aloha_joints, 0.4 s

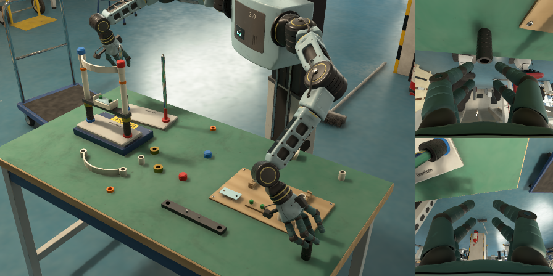R joints 97 61 -120 68 98 -91 78, 433 -494 909, -37 -11 -92, 29 -96 -1, 29, tips 18 -23 131, 19 23 131, -19 23 131, -19 -22 131. L joints 82 72 -127 69 -113 75 -134, 317 675 825, -38 57 -73, -83 -56 0, 34, tips 19 26 130, 19 -25 131, -19 -25 131, -19 25 130. Torso joints 724. Base. Camera 1067 1460 1787, -40 -75 -52, -88 47 0
[1.437, 1.258, -2.209, 1.207, -1.980, 1.308, -2.342, 0.31, 0.019, 0.026, 0.130, 0.019, -0.025, 0.131, -0.019, -0.025, 0.131, -0.019, 0.025, 0.130, 1.689, 1.059, -2.101, 1.186, 1.716, -1.588, 1.359, 0.26, 0.018, -0.023, 0.131, 0.019, 0.023, 0.131, -0.019, 0.023, 0.131, -0.019, -0.022, 0.131, 0.724, 0.000, 0.000, 0.000]

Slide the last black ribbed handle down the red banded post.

[1.363, 1.201, -2.211, 1.140, -1.944, 1.245, -2.325, 0.32, 0.019, 0.026, 0.131, 0.019, -0.026, 0.132, -0.019, -0.026, 0.132, -0.019, 0.026, 0.131, 1.690, 1.061, -2.101, 1.188, 1.716, -1.588, 1.360, 0.26, 0.018, -0.023, 0.131, 0.019, 0.023, 0.131, -0.019, 0.023, 0.131, -0.019, -0.023, 0.131, 0.724, 0.000, 0.000, 0.000]
